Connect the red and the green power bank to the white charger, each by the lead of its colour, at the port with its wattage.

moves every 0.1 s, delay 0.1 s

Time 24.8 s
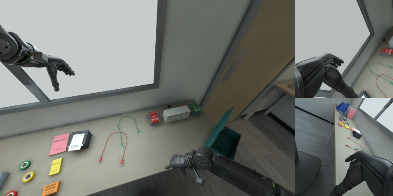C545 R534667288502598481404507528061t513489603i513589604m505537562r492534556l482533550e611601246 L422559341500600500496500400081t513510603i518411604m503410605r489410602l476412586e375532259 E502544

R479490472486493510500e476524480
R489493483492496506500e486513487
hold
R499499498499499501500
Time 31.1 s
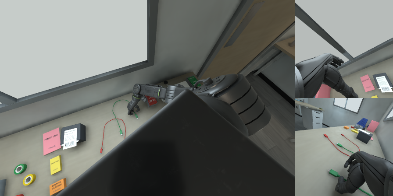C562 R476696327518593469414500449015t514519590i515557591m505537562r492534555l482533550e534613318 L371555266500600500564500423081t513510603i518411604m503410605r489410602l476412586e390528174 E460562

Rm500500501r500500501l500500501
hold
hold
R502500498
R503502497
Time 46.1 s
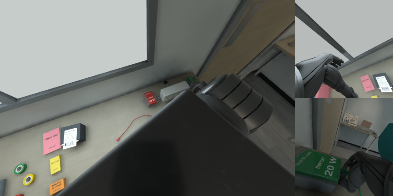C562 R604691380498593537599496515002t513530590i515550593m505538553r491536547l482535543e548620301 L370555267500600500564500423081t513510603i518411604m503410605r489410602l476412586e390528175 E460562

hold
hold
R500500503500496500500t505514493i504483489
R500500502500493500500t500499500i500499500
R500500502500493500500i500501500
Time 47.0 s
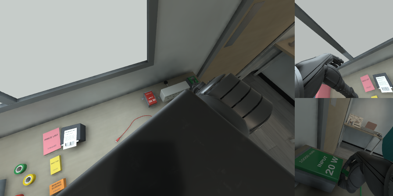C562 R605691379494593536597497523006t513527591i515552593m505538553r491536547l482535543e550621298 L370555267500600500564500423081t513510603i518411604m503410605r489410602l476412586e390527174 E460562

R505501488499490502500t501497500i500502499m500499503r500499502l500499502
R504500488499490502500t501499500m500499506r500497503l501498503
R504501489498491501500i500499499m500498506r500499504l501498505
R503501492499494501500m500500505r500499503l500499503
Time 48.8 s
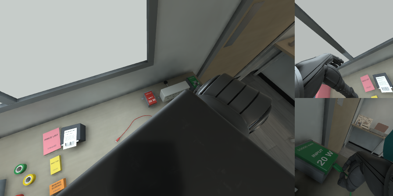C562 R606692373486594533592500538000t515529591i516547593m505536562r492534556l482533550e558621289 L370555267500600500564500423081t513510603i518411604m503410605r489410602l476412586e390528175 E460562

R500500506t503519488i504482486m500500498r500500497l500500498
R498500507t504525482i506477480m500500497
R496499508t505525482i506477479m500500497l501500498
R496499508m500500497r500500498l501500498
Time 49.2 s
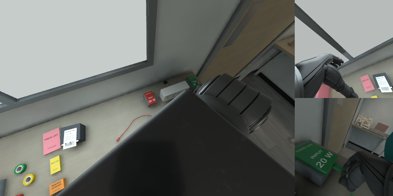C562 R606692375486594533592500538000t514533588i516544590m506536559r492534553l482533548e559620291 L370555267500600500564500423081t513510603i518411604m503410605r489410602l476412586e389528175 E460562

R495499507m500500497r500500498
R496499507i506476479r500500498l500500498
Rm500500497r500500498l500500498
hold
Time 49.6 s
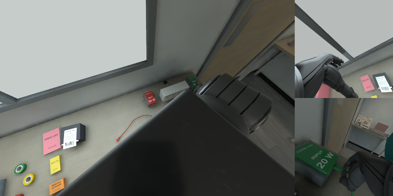C562 R606692376486594533593500538000t513534588i516545591m506536556r492533551l482533546e558620293 L370555267500600500564500423081t513510603i518411604m503410605r489410602l476412586e389528176 E460562

Rt506523482m500500498r500500498l500500498
hold
Rt506523483m500501499r500500498
R498500502t504516489i504482486m500500501r500500501l500500501
R499500498t503502499i501498497m500500505r500500503l500500503
R500500498t501490502i499510500m500500508l500500505
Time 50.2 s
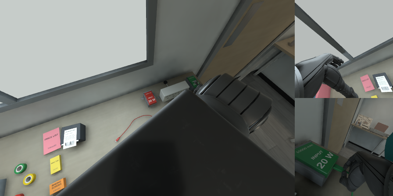C562 R606692376486593533593500538000t513534588i516545591m506537554r492533549l482533544e558620292 L370555267500600500564500423081t513510603i518411604m503410605r489410602l476412586e389528176 E460562

Rt501487503i499512501m500500507r500501505
Rt501486503i498512501l500500503
Rt501490502i499506501
Rt500498500i499501500
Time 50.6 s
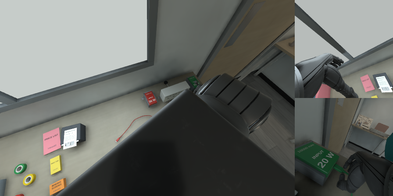C562 R607692374486593533592500538011t514523591i515556592m506536562r492534554l482533549e559621290 L370555267500600500564500423081t513510603i518411604m503410605r489410602l476412586e390528175 E460562

Rt500502500r500500501
hold
Ri500499500
hold
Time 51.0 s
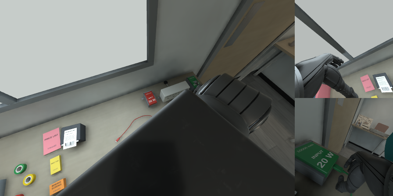C562 R606692374486594533592500538013t514521591i514557592m506536562r492534555l482533550e559621290 L370555267500600500564500423081t513510603i518411604m503410605r489410602l476412586e390528175 E460562

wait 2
E509497
E532489
E563478
E587469
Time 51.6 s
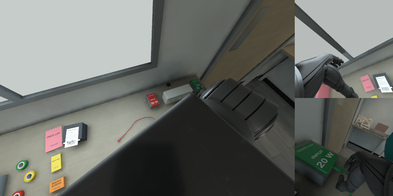C561 R616692366489594534595500532012t515522591i514557592m506536562r492534556l482533550e562621285 L373555275500600500558500419081t513510603i518411604m503410605r489410602l476412586e386528182 E464560

E594467
E578472
E549483
hold
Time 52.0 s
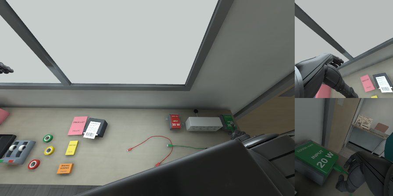C553 R654694313502594535600500496012t515522591i514557592m506536562r492534556l482533550e575622258 L394557316500600500525500403081t513510603i518411604m503410605r489410602l476412586e373529225 E485553

hold
hold
hold
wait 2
R493489500500498500500t500498500i500502500
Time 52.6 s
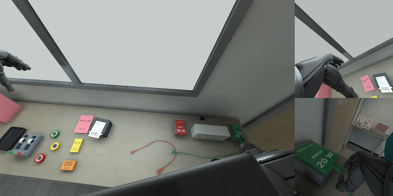C552 R658694305503594535600500490012t515522591i514557592m506536562r492534556l482533550e576623253 L398557321500600500520500402081t513510603i518411604m503410605r489410602l476412586e373530231 E488552

R485477502500495500500
R472468506501485500500i500502500
R460464509502475500500
R450466511502468501500
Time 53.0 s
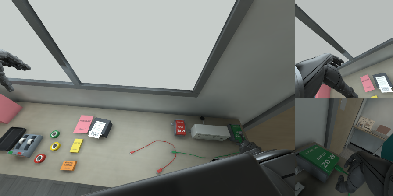C552 R653688306501594535600500497015t514520591i514559592m506536562r492534556l482533550e572624247 L398557321500600500520500402081t513510603i518411604m503410605r489410602l476412586e372530231 E488552

R445469512502465501500
R444473513502464502500e518480451
R443476514502464502500e529473455
R441479514502465502500e534471463
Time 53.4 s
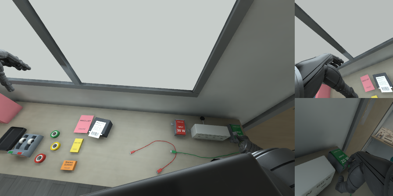C552 R634676311487593534593499537015t515520591i514559592m506536562r492534556l482533550e573620229 L399557321500600500520500402081t513510603i518411604m503410605r489410602l476412586e373530231 E488552

R439481513502465503500e535471473
R438483513502465503500
R437484514501464503500
R436488514501465503500
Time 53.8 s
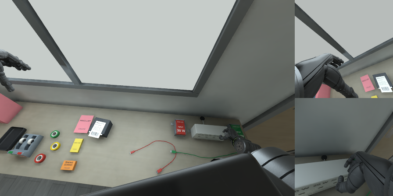C552 R612669316472592527569500572015t515520591i514559592m506536562r492534556l482533550e584611219 L398557321500600500520500402081t513510603i518411604m503410605r489410602l476412586e373530231 E488552

R435491514501465503500
R435495515501467503500
R436499514501469502500
R442504513500475502500
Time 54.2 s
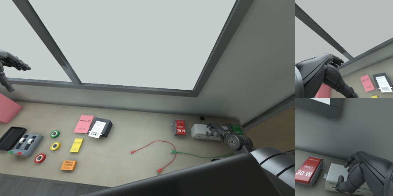C552 R589665321462591513533500594015t515520591i514559592m506536562r492534556l482533550e595605222 L399557321500600500520500402081t513510603i518411604m503410605r489410602l476412586e373530231 E488552

R451508511500481502500
R463510508
R475509505500495501500
R487506502
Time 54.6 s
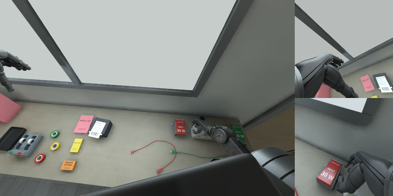C552 R570668325458591503508500600015t515520591i514559592m506536562r492534556l482533550e598606230 L399557321500600500520500402081t513510603i518411604m503410605r489410602l476412586e373530231 E488552

R495503500
hold
hold
hold
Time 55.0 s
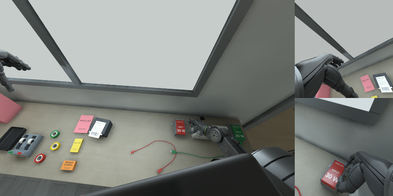C552 R566669326458591502507501600015t515520591i514559592m506536562r492534556l482533550e596608231 L399557321500600500520500402081t513510603i518411604m503410605r489410602l476412586e373530231 E488552

hold
hold
R501499499
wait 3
B497503499
B489511497
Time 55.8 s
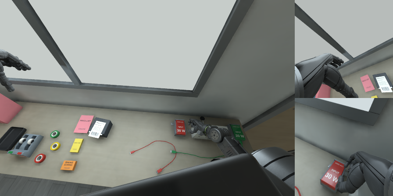C552 R567669326458591502507501600015t515520591i514559592m506536562r492534556l482533550e596608231 L398557321500600500520500402081t513510603i518411604m503410605r489410602l476412586e373530231 E488552

B478522495
B469531493
B463536491
B463537491
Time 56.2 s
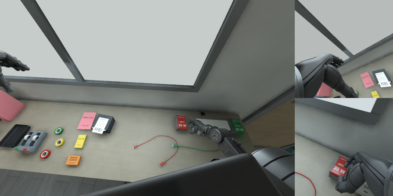C552 R566669324457590502507501600015t515520591i514559592m506536562r492534556l482533550e597608232 L398557320500600500520500402081t513510603i518411604m503410605r489410602l476412586e373530230 E488552

B467533492
R502502503500500500500 B475524494
R503503505 B486513497
hold
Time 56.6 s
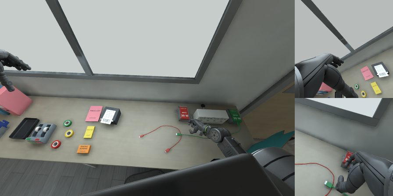C552 R568668327458591503507500600015t515520591i514559592m506536562r492534556l482533550e599608235 L399557322501600500520500402081t513510603i518411604m503410605r489410602l476412586e375530234 E488552

hold
hold
hold
hold
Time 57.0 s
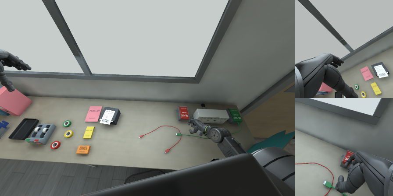C552 R566670325457590503507500600015t515520591i514559592m506536562r492534556l482533550e596608230 L398557321500600499520499402081t513510603i518411604m503410605r489410602l476412586e372529230 E488552

hold
hold
hold
hold
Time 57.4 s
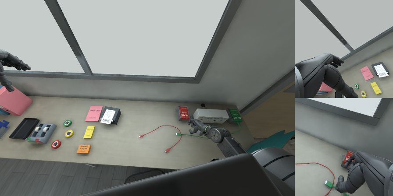C552 R567669326458591503507500600015t515520591i514559592m506536562r492534556l482533550e597608231 L399557321500600500520500402081t513510603i518411604m503410605r489410602l476412586e373530231 E488552

hold
hold
hold
R498512499
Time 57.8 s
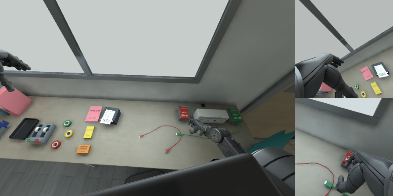C552 R567669326458591503507500600015t515520591i514559592m506536562r492534556l482533550e596608231 L399557321500600500520500402081t513510603i518411604m503410605r489410602l476412586e373530231 E488552

R497528500
R495546501
R495557501500499500500
R494558500
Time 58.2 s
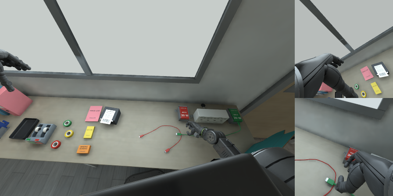C552 R565681326457590503507500600015t515520591i514559592m506536562r492534556l482533550e595610234 L399557321500600500520500402081t513510603i518411604m503410605r489410602l476412586e373530231 E488552

R494551500
R495538500
R497526499
R499514499
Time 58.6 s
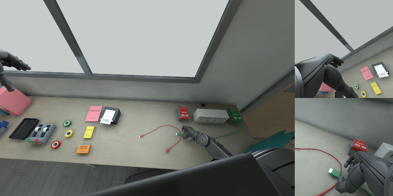C552 R563698326457590502506500600015t515520591i514559592m506536562r492534556l482533550e592614243 L399557321500600500520500402081t513510603i518411604m503410605r489410602l476412586e373530231 E488552

R500506499
hold
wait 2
R499499500500499500500
R497500500501498500500
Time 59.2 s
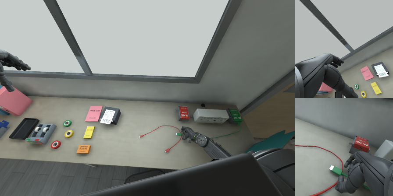C552 R563701326458591502506500600015t515520591i514559592m506536562r492534556l482533550e591615245 L399557321500600500520500402081t513510603i518411604m503410605r489410602l476412586e373530231 E488552

R495500500501497500500
R494501500500496500500
R493501500500495500500
R494501500500494500500
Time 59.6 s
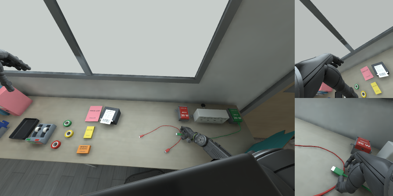C552 R561701327458591502503500600015t515520591i514559592m506536562r492534556l482533550e592615247 L399557321500600500520500402081t513510603i518411604m503410605r489410602l476412586e373530231 E488552

R494501501500494500500
R495503500500495500500
R496504500500495500500
R497505500500495500500
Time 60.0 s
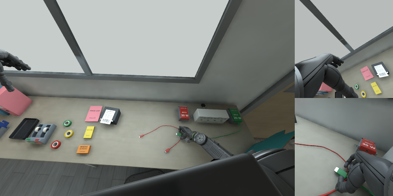C552 R559702327458591498496500600015t515520591i514559592m506536562r492534556l482533550e592615249 L399557321500600500520500402081t513510603i518411604m503410605r489410602l476412586e373530231 E488552

R498505500500496500500
R499505500
R500505499
R500504499
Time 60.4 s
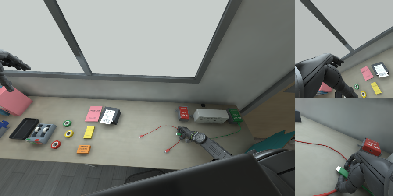C552 R558704327458591496491500600015t515520591i514559592m506536562r492534556l482533550e590616251 L399557321500600500520500402081t513510603i518411604m503410605r489410602l476412586e373530231 E488552

R500504499
R501503499
R501499499t499500500
hold
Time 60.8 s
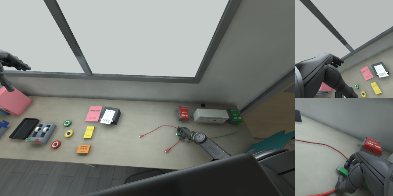C552 R558705327458591496491500600015t515520591i514559591m506536562r492534556l482533550e589617252 L399557321500600500520500402081t513510603i518411604m503410605r489410602l476412586e373530231 E488552

hold
Rt499499500
hold
hold
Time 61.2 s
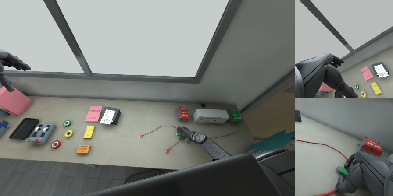C552 R558704327458591496491500600016t514520591i514559592m506536562r492534556l482533550e589616251 L399557321500600500520500402081t513510603i518411604m503410605r489410602l476412586e373530231 E488552

hold
hold
R500500500
R501500500t500505500i500495500
R502499499
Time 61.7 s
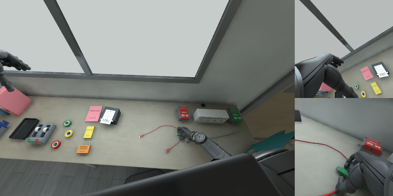C552 R558704327458591496491500600016t514519591i514559592m506536562r492534556l482533550e590616251 L399557321500600500520500402081t513510603i518411604m503410605r489410602l476412586e373530231 E488552

R503498499t501505500i501495500
Ri501495500
Rt500502500i500495500
Rt500502500i500495500
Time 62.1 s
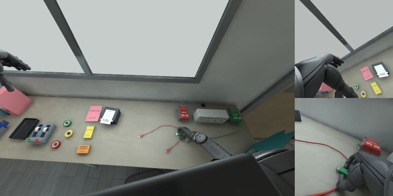C552 R558704327458591496491500600009t515524591i515553592m506536562r492534556l482533550e590616251 L399557321500600500520500402081t513510603i518411604m503410605r489410602l476412586e373530231 E488552

Ri500499500
Rt501509495i502490494m500500499r500500499l501500499
Rt502520488i504481486m500500497r500500497l501500498
Rt504526482i506476479
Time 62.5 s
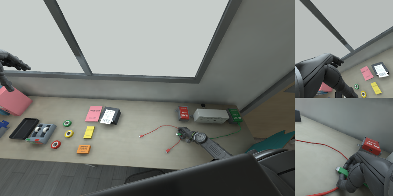C552 R558704327458591496491500600005t515525591i515550592m506536562r492534555l482533550e590616251 L399557321500600500520500402081t513510603i518411604m503410605r489410602l476412586e373530231 E488552

Ri506477481m500500497l500500498
Rt504527481i506475480m500500497r500500498l500500498
Rt503527481r500500498
Rm500500497r500500498l500500498
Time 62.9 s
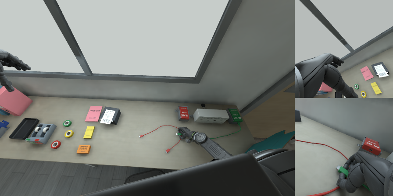C552 R558704327458591496491500600004t516527590i515550591m506536558r492534552l482533547e590616251 L399557321500600500520500402081t513510603i518411604m503410605r489410602l476412586e373530231 E488552

Ri507473477r500500498
hold
Rt503524483m500500498r500500498l500501498
hold
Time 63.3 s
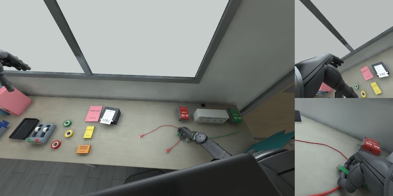C552 R558704327458591496491500600002t516529589i515551592m506536555r492534550l482533545e590616251 L399557321500600500520500402081t513510603i518411604m503410605r489410602l476412586e373530231 E488552

R502497499
R504491499t503524484m500501499r499501499l500501499
R510486498500504500500
R518483497500510500500
R524484497500515500500
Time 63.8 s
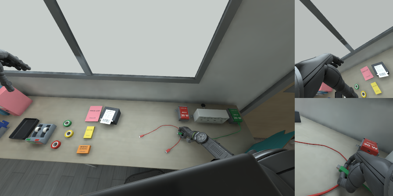C552 R560701327458591497492500600002t516529589i515551592m506537553r491535548l482535543e593614250 L399557321500600500520500402081t513510603i518411604m503410605r489410602l476412586e373530231 E488552

R527489498500518500500i507472476r500501499
R526496498501519500500
R525503498500520500500
R521509499500519500500
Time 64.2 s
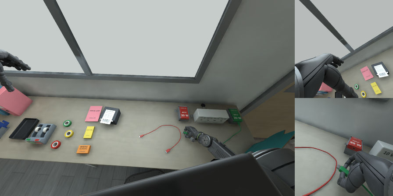C552 R569697327458591505513500599002t516529589i515551592m506537553r491535547l482535543e594613243 L399557321500600500520500402081t513510603i518411604m503410605r489410602l476412586e372530231 E488552

R516514500500517500500
R509516500500513500500
R502515500
R499511500
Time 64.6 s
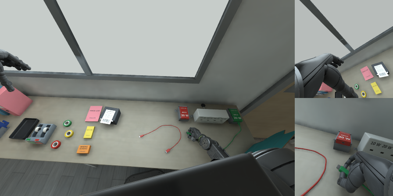C552 R575701327460591514533500594002t516529589i515551592m506537553r491535547l482535543e585618239 L399557321500600500520500402081t513510603i518411604m503410605r489410602l476412586e373530231 E488552

R499506500500501500500
hold
hold
Rt502520488i506476481
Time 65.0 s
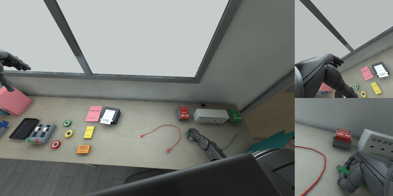C552 R575704327460591515536500593003t516529589i515550592m506537553r491535547l482535543e583619241 L399557321500600500520500402081t513510603i518411604m503410605r489410602l476412586e373530231 E488552

Rt500508496i502489494
Rt500499500i500500501
Ri500501500
Rt501499499i500502500
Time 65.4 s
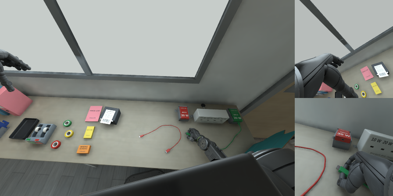C552 R575704327461591515536500593004t515527590i515550592m506537553r491535547l482535543e583619241 L399557321500600500520500402081t513510603i518411604m503410605r489410602l476412586e373530231 E488552

Rt500499499i500502499
Rt500495501i500505499m500500501r500500501l500500501
Rt498493501i499507499m500499504
Rt498495501i499505500m500500505r500499505l500498504
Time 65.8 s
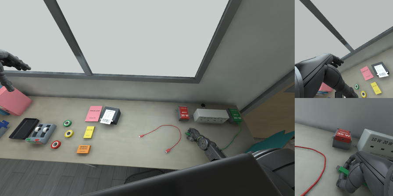C552 R575704327461591515536500593008t516525589i515554592m506537553r491535547l482535543e583619241 L399557321500600500520500402081t513510603i518411604m503410605r489410602l476412586e373530231 E488552

Rm500500505r500500504l500499503
Ri500499500m500500505r500499503l501498503
Rt500501500i500499500r500500502l501499503
Rm499500503l501499503
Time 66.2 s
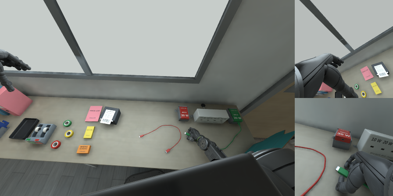C552 R575704327461591515536500593015t514520590i514559592m506537559r491535552l482533547e583619241 L399557321500600500520500402081t513510603i518411604m503410605r489410602l476412586e373530231 E488552

R502500498r500500502l500500501
R503500498501501500500m500500501l500500501
R503500498l500500501
Rr500500501
